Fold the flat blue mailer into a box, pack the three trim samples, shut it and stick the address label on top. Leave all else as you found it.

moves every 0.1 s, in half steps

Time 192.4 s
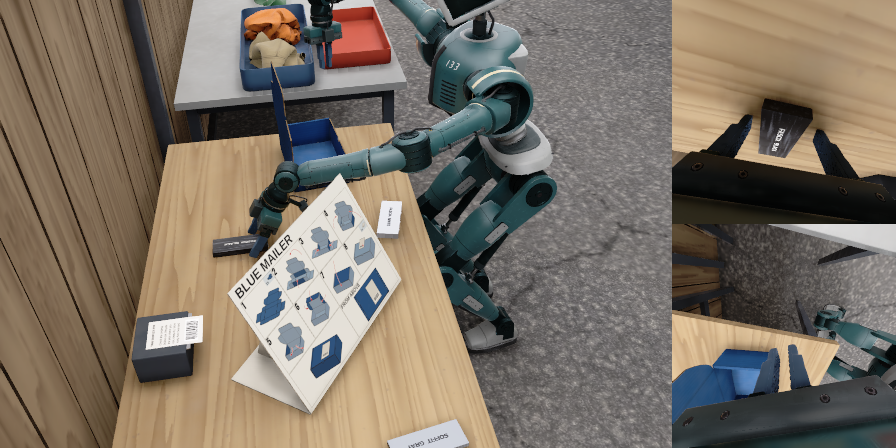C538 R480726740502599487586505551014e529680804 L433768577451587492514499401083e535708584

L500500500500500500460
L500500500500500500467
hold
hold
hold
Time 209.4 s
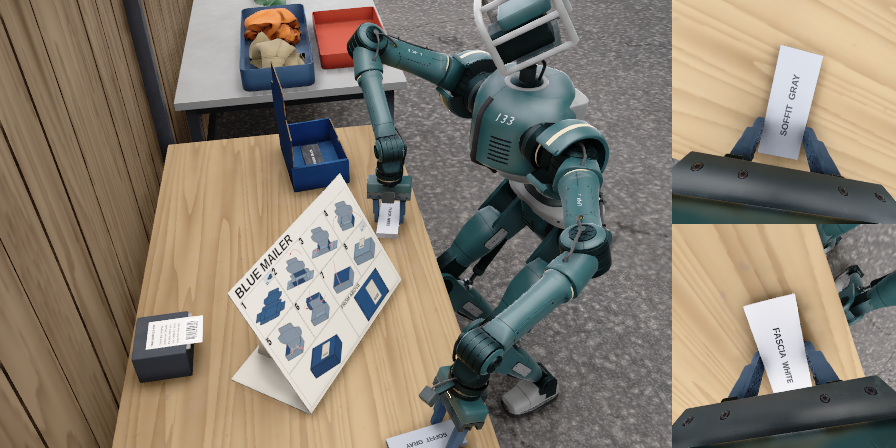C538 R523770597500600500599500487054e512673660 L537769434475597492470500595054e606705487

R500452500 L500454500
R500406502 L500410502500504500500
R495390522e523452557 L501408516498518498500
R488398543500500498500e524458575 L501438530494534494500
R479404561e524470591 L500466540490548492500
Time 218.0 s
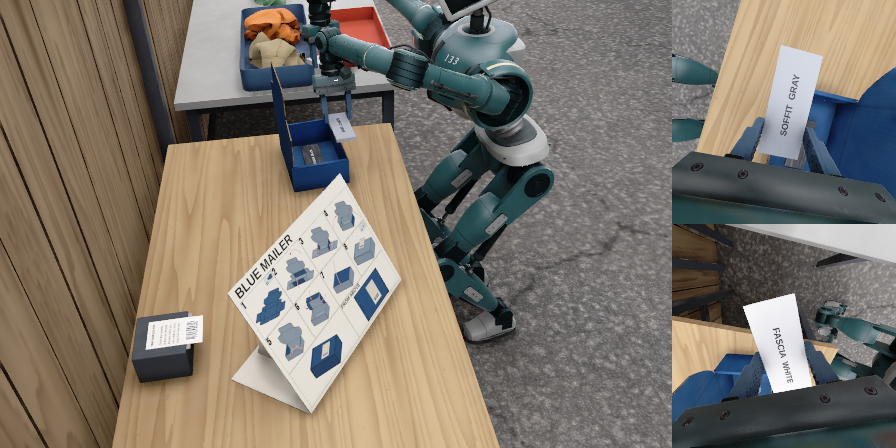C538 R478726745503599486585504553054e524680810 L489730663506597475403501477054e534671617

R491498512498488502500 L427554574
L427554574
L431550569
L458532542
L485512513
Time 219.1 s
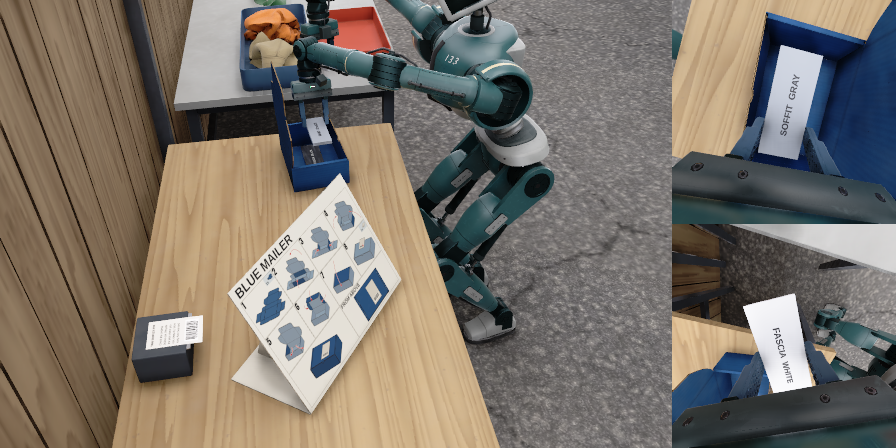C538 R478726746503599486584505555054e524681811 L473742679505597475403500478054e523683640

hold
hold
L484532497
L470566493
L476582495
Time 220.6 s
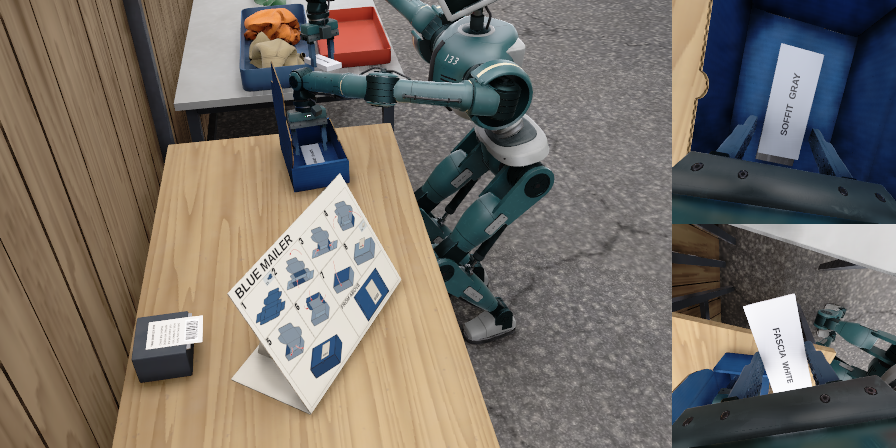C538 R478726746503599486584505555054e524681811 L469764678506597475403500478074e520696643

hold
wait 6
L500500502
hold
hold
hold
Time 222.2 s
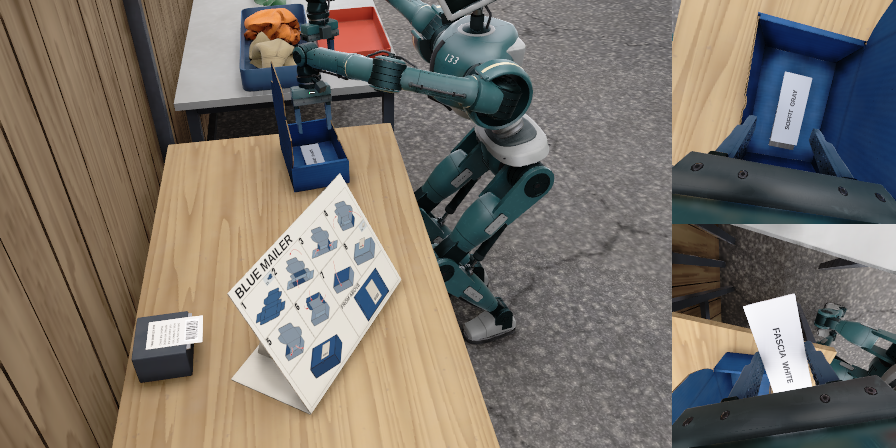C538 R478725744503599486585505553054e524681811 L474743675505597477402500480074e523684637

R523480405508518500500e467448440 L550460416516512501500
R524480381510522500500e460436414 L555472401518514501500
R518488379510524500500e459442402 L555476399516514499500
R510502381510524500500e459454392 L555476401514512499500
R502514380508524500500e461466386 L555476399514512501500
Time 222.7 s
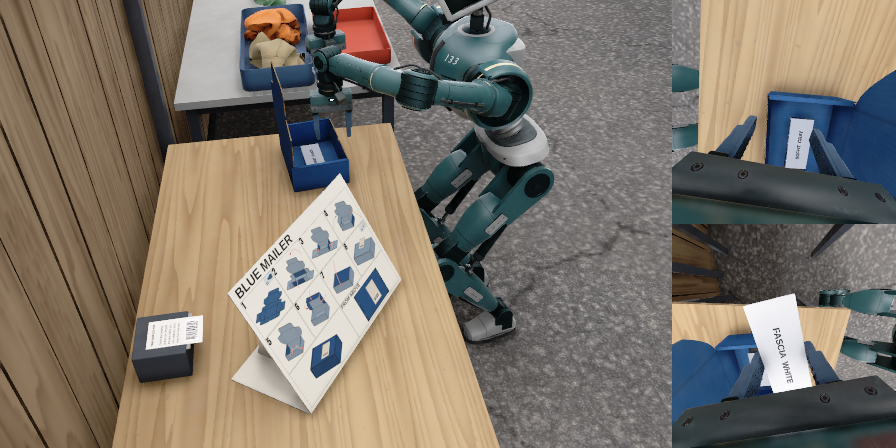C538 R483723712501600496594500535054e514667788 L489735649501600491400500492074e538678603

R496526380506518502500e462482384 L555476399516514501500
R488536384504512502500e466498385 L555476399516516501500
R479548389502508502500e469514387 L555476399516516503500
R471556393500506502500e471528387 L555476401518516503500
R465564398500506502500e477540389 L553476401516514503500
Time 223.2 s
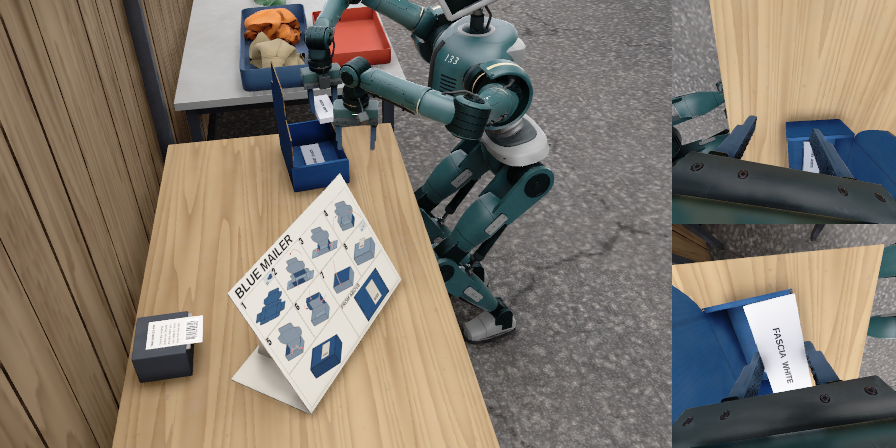C538 R479736681501600499597499525054e505667755 L504728621497600508400497507074e565683577

R464564410502508502500 L552478407514514503500
R475542447 L533486442510508502500
R489514484
R494500502 L500498500
L498500500498500498500
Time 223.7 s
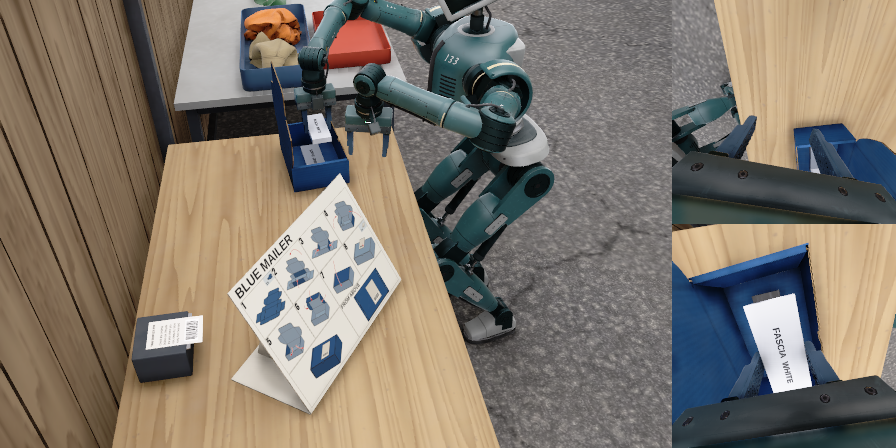C538 R475743671500600500598500522054e503674741 L509725611496599514401495511074e577688571

R500500500
R498504500
R486530499
R476558495500498500500
R480568495
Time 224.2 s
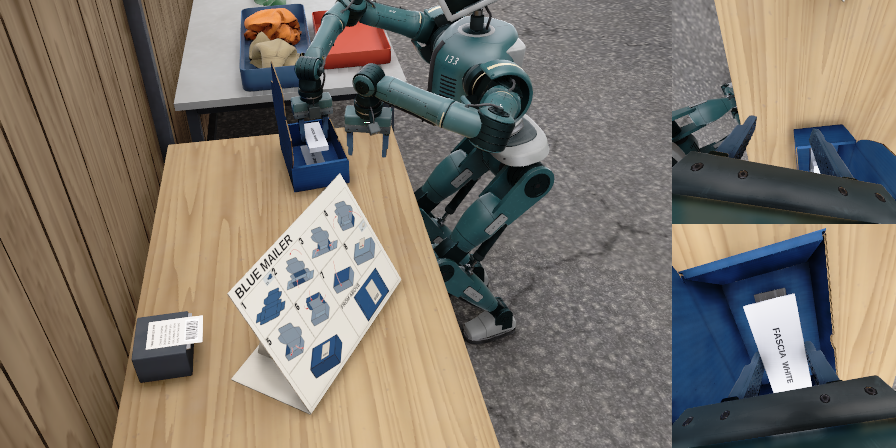C538 R472752670500600500597500523054e501678739 L509726611497599513401495511074e577688571

R488564497
R496552500
R500538500
R500524500
R500514500
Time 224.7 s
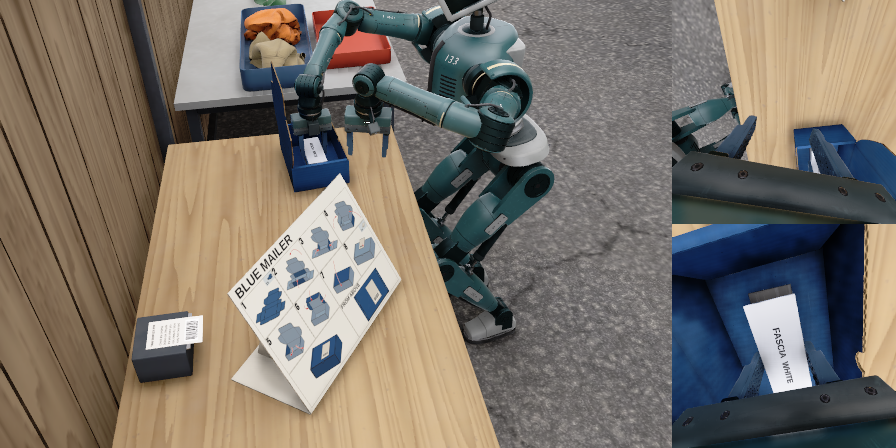C538 R472762670500600500597500523054e499685738 L509726611497599513401495511074e577688571

hold
R500500500500500500520
hold
hold
R500500500
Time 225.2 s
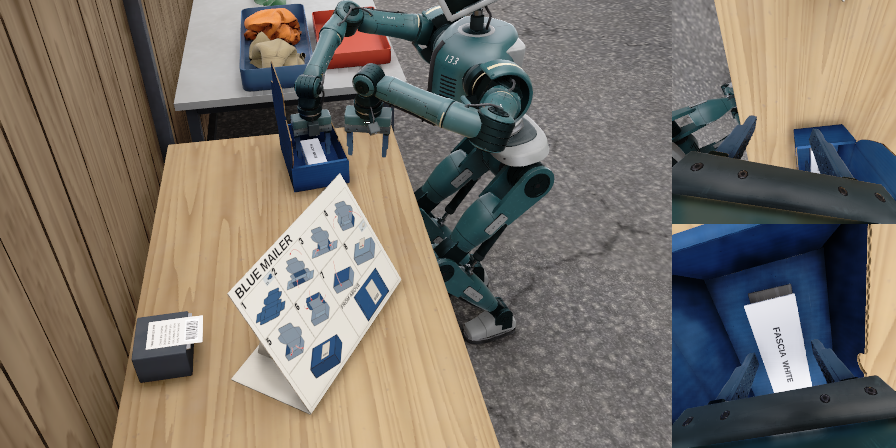C538 R471763670500600500597500523074e499685738 L509726611497599513401495511074e577688571

hold
hold
R508456502 L470458503506496500462
R516410505e515446517 L434420507514490501500
R521394521496500498500e518436539 L408426512520484501500
R524404539492500496462e515444565 L393456513524480499500
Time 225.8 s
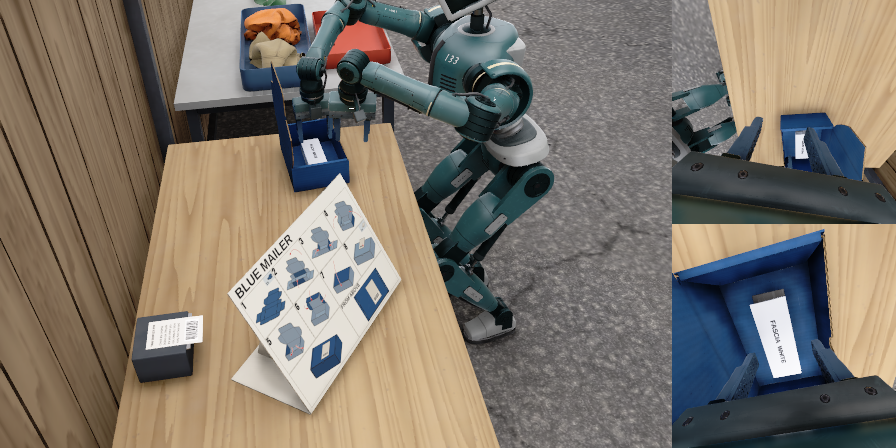C538 R474751671500600500597500523074e501676742 L500715612495598520400494506058e567682576

R525416563486500497500e515452597 L381488516530476499500
R528422581482500495500 L377512518534472498500
R530426589480500493500 L381532516534472498500
R528428589480500493500 L391542513530476499500
R524428591478498495500 L432532507518484499500
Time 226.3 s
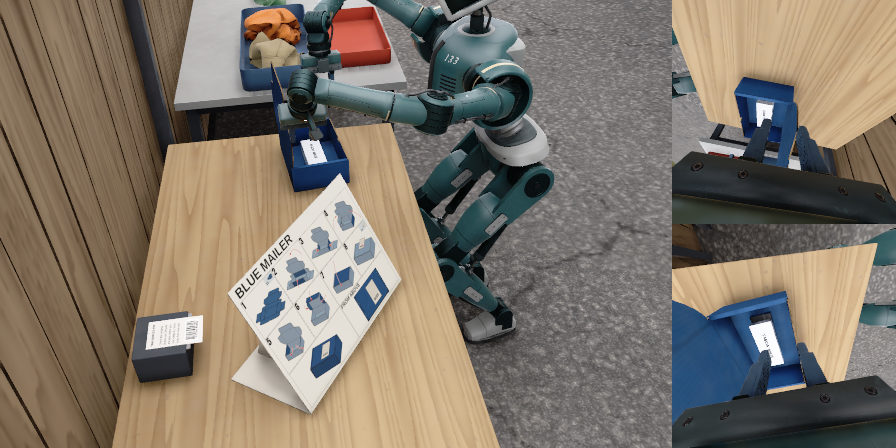C538 R481726693504598482597500523036e507668774 L466716617490587548402500480036e544687591

R516430591476498493500
R492434588474500491500e539524600 L498500500
R458446582472500491500e528532575
R421472560476500493500e502534532
R396498535484500495500e475528489
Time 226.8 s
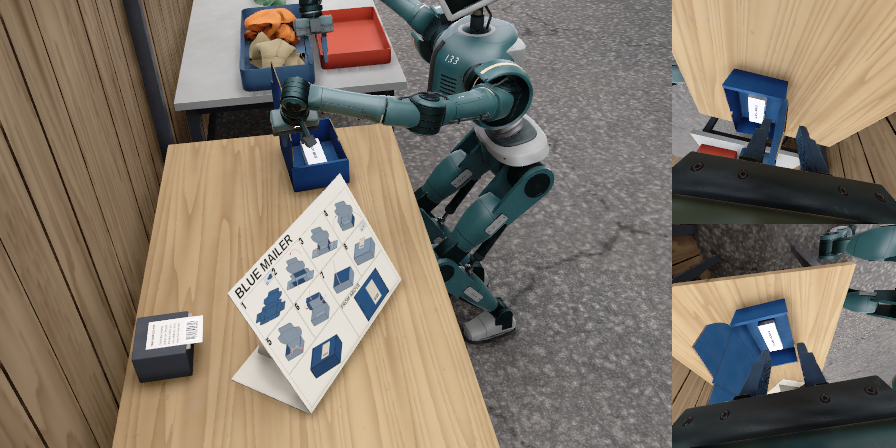C538 R474711715510591459597500523036e514674797 L463718617488586550403500477036e542688592

R382516510488500497500e458524456
R382528496490500498500e451524436 L500502498
R389532489492500500500
R395530487494500500500
R425524488496500500500
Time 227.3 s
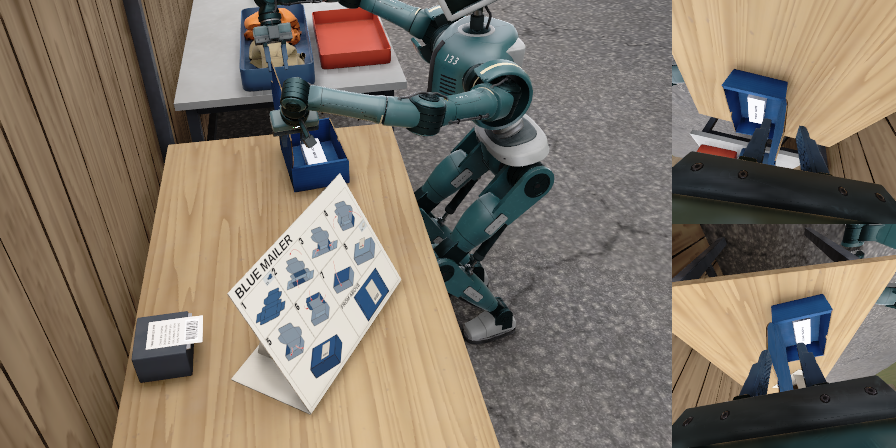C538 R444717715513586451597499524036e502682779 L463718617488586550403500477036e542688592

R468514492
hold
hold
hold
hold
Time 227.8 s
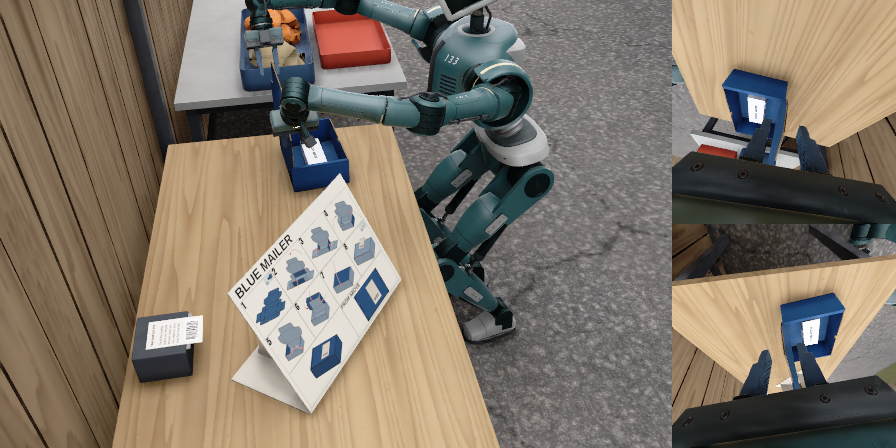C538 R440719714512586450597500524036e500683775 L463718617488586550403500477036e542688592

R503526484 L491526516
R508552468500502500490 L483552531502502500490
R508558466 L486556533e492518502
R505544474500502500477 L493544524500500500480
R503528484 L497528516
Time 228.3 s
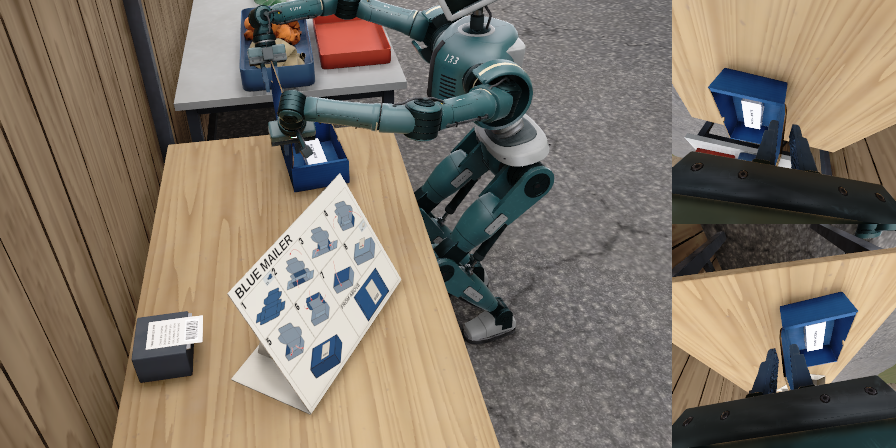C538 R441729707512586450597500523017e499687775 L460728623489586550403500478017e541692593

R502518490 L496518508
L498506504
R502502498 L500502502
hold
R500500500500500500488 L500500500500500500488
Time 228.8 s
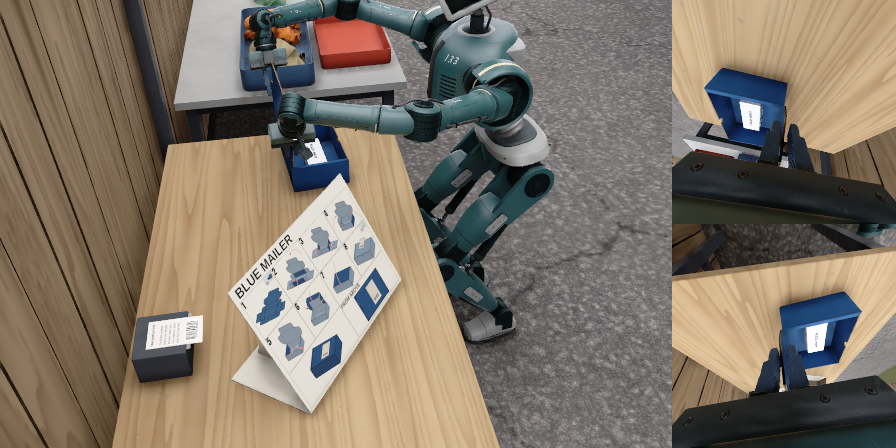C538 R442732706512586450597500522012e499688775 L460731625489586550403500477012e540693593

hold
hold
R500500500
hold
hold
R512500501500522500500 L510500502500476500500
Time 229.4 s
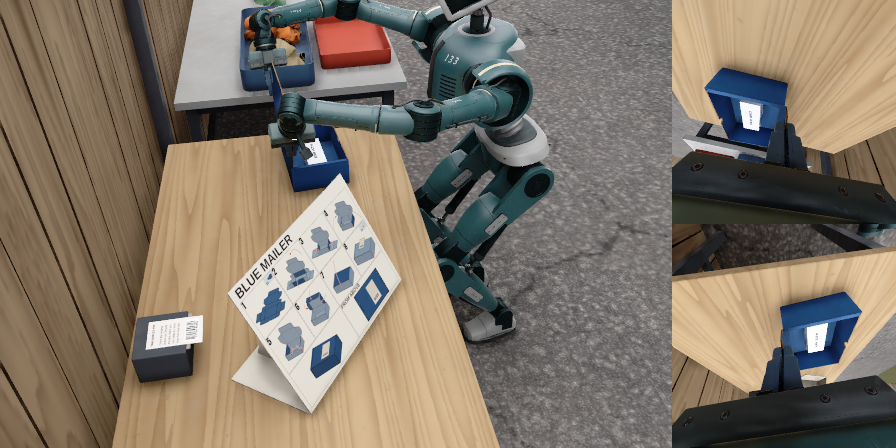C538 R442732706511586450598499520002e499688775 L460731625488586550403500475002e540693593

R524500503500546500500e531472565 L520500507500452500500
R532502500498558500500 L529500513500442500500
R532502496500562498500 L527498517500438500500
R532502492500566498500 L525498521500434500500
R531502488500568496500 L523498525502432498500
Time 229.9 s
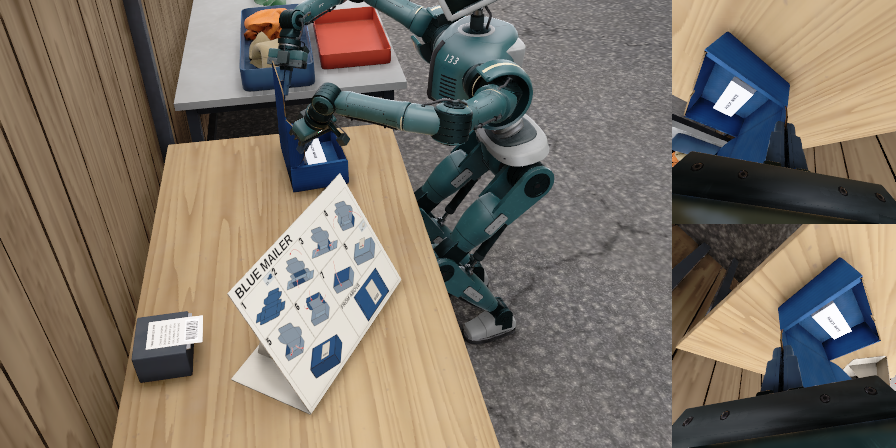C538 R450731705480585452593501463002e508679790 L467731629461585534433499426002e556688581

R531502484500568496500 L521500529502432498500e522452503
R529504481500568496500 L516500531502432498500e509446516
R527504479502570496500e514440453 L512498533500432498500
R523504475502570496500e500464448 L508500534500432500500
R521508475500566502500e489482446 L508504536500434506500
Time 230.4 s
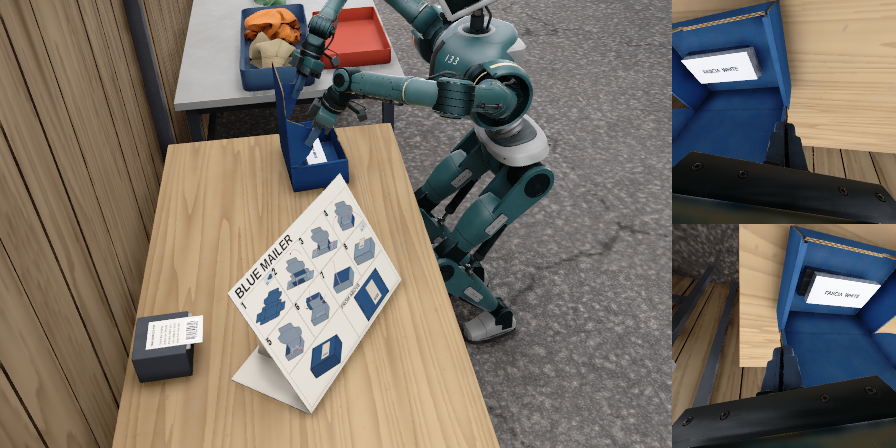C538 R457731700454585473552500414002e513664783 L471731637447585504492500400002e557675586

R521512475496564508500e483490445 L508506536501436512500
R523520479493558518500e483494445 L510512534501444522500
R523526485489548527500 L513520527497454530500
R524532495488530535500 L519526519496472538500
R520538503490514539500e476520469 L521530511494488540500
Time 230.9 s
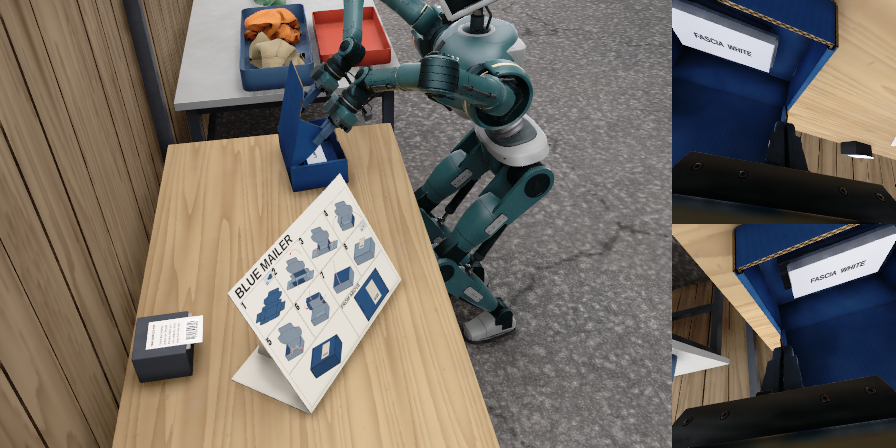C538 R464736695426566487515497401002e511661769 L475736644428566478531503405002e550667597

R518542505492506540500e463546476 L518534507492496542500
R514540507494502538528 L516534505490500539500
R508528508499496522500 L512522497489512521500
R500514508506492506500 L506508490488520503500e517516469
R498502504506494500500 L504502492492516496500e519510471
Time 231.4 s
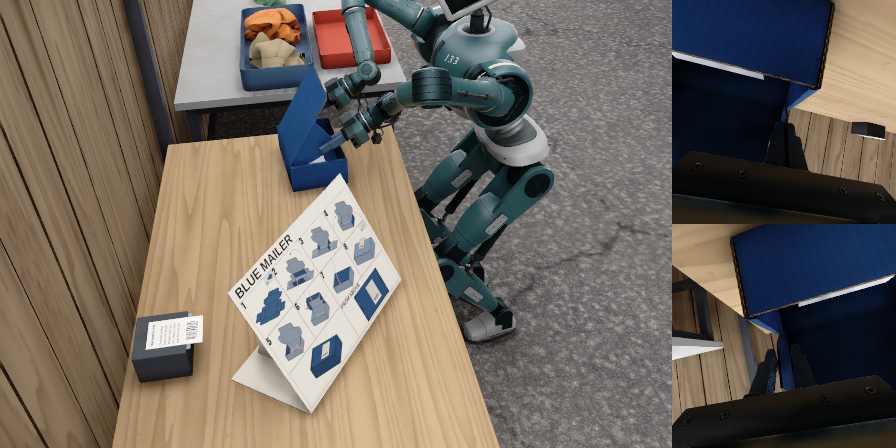C538 R467742697413546482519498402025e505669765 L478741643413546480522500402002e546673596

R502498504504496494539 Le508506490
R527482511509496474500e522478543
R549462516518492455500e537468570
R535452510528474465500e545464564
R502450506537458484500
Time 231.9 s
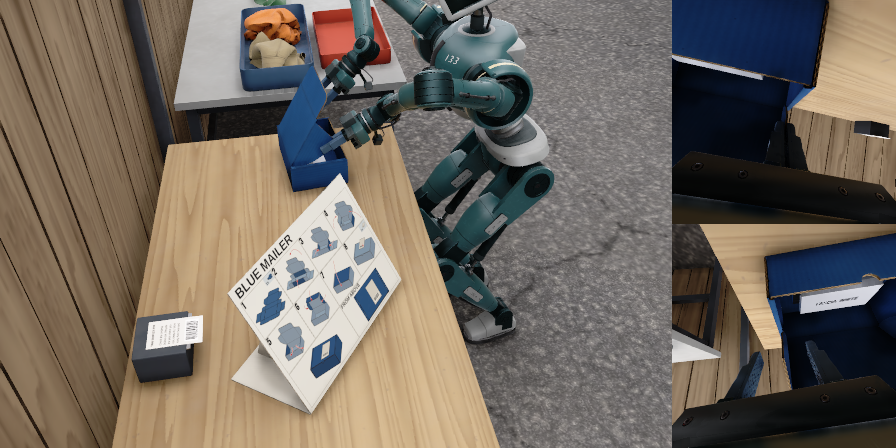C538 R473734700429568481533509406060e511663777 L478741643413546481521499402002e547674595

R482448505542450496500
R476448505542450498500
R472448505542450498500
R472448505542448500500e519486513
R472446507542448500500e514490507
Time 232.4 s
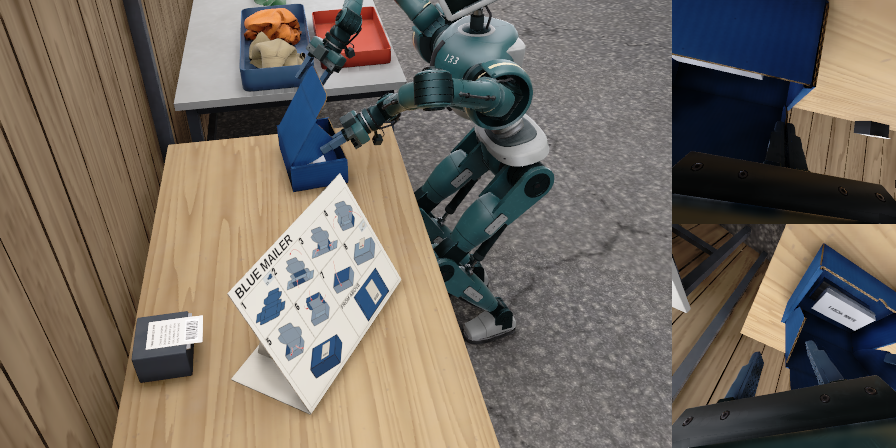C538 R466720701440577479571540441060e519657783 L478741643413546481521499402002e547674595

R472446507542448500500e506494502
R474448507542448500500
R474450507542448500500
R476452503542448500500
R480456497542452500500
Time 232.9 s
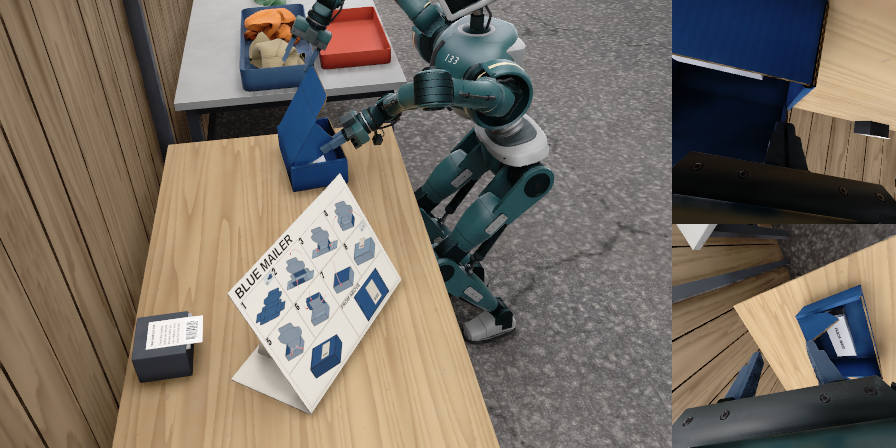C538 R459706703449585485586551499060e519657782 L478741643413546481521499402002e547674595

R489464473534462498500
R499472444522474499500
R512484417510488500500e492484418
R521496403504496498500e496486410
R525502399502500498500e496492406
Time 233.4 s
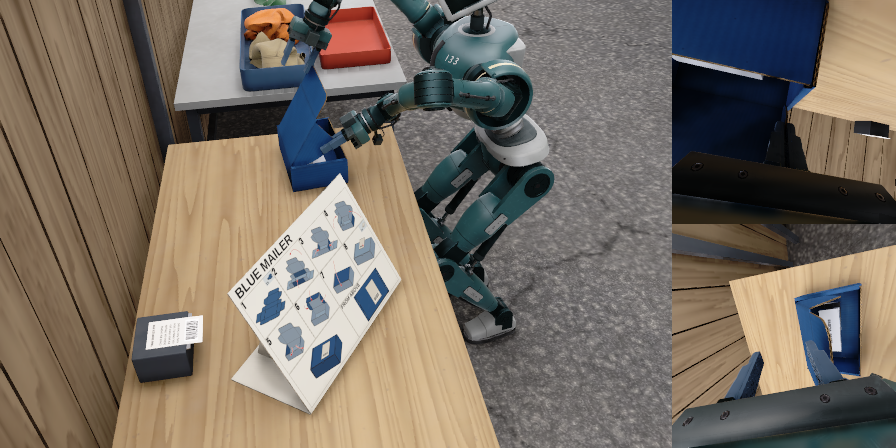C538 R461701683454588489586548520060e516653763 L478741643413546481521499402002e547674595

R528504407500500498500e498496416
R533512444500500498500
R539522488
R539530510
R537538510
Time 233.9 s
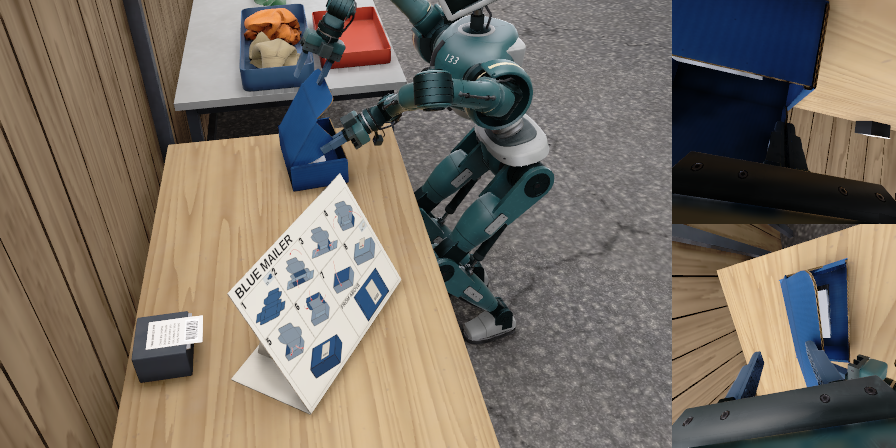C538 R471706675454588489586547520059e517652753 L479741643413545481520499402002e547674595

R526550507502500496500
R516560505502500490500
R502564502503500486500
R490560498505500482500
R480552497505500480500
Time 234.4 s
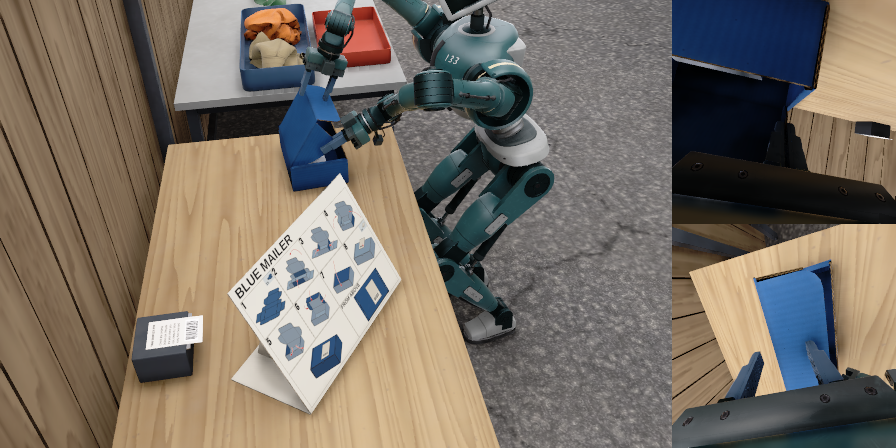C538 R473720675464593491591537521060e513656753 L478741643413546482520499402002e547674594

R476544497505500478487
R476536497505500482500
R480528497503500486475
R482522497502500490500
R484522497502500496478
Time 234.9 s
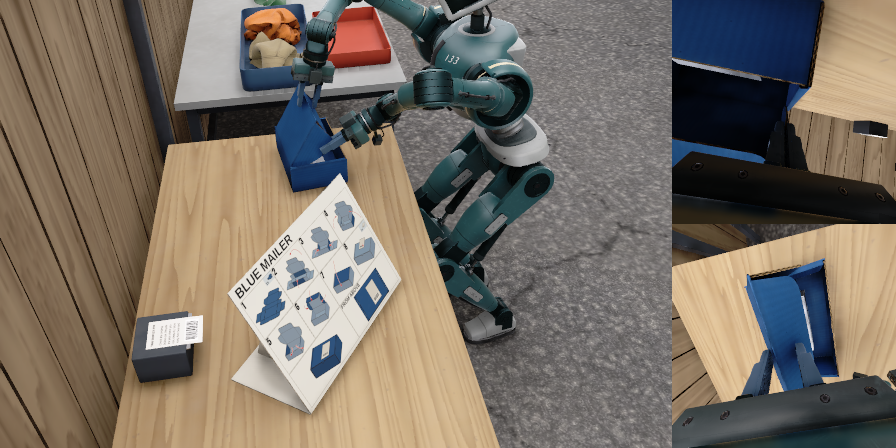C538 R468725674477597494595524522032e507664749 L478741643414546480522498402002e547674595

R486524497498500510500e504496498
R486522499495500526490
R486518499494500532490
R484516499493502530491
R490514500495502518500
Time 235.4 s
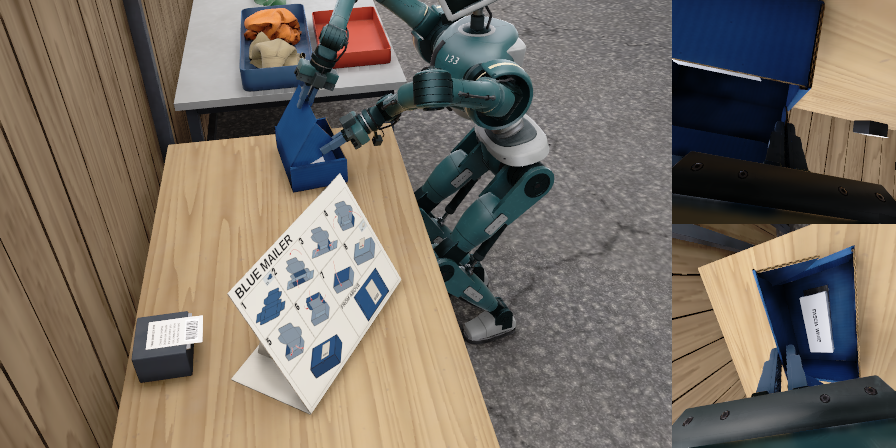C538 R465726673453588489586548520009e511659750 L478741643414546480522498402002e546674595

R494514502498500506497
R496512502
hold
L500500502502502498518
L500500502504502496500
